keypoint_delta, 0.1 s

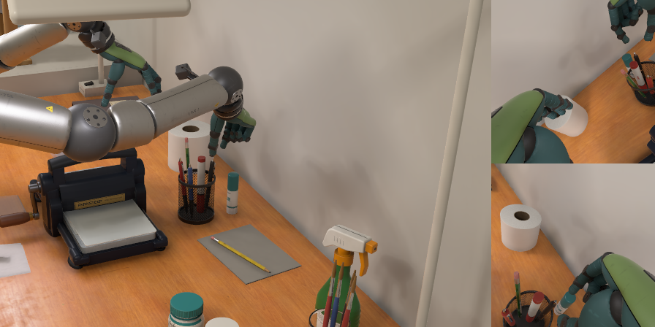R -23 727 1581, -23 97 13, 48 0 87, 17, tips 15 25 125, 15 69 126, 6 43 74, -10 40 66, -22 39 60. L -224 676 1702, 0 100 0, -93 0 -37, 96, tips 15 12 123, 21 -106 124, 4 -106 125, -13 -107 122, -28 -104 102. Camera 1665, 2 44 90, 100 -5 0

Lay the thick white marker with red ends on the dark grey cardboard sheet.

R476508518502501503497501495t500500500i500499499m500500500r500500500l500500500 L500500500
